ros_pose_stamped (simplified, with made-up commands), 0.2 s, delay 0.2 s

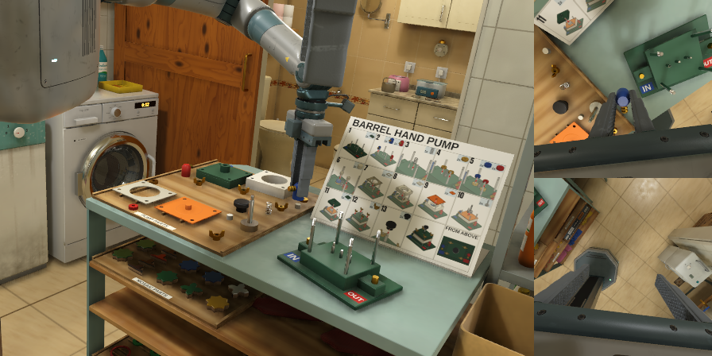R 435 -289 496, 0 0 -100, 0 -100 0, 128. L 475 398 145, 0 0 -100, 45 -89 0, 26. Camera 411 -687 530, -1 95 -32, 99 5 11
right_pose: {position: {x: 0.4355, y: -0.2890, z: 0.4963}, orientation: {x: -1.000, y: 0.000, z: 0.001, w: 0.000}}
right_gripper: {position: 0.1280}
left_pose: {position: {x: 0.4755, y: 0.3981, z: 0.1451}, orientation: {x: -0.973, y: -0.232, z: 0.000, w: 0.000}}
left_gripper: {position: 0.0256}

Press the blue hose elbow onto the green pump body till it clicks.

right_pose: {position: {x: 0.4353, y: -0.2894, z: 0.4963}, orientation: {x: -1.000, y: 0.001, z: 0.001, w: 0.001}}
left_pose: {position: {x: 0.5137, y: 0.3617, z: 0.0973}, orientation: {x: -0.935, y: -0.353, z: -0.001, w: -0.001}}
left_gripper: {position: 0.0009}
